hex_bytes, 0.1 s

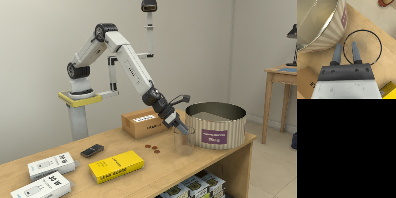R 127 383 834, 67 73 -11, -16 0 -99, 26. Camera 1339, -1 28 96, 100 5 0

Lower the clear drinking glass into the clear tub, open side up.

8008008008008008009D2
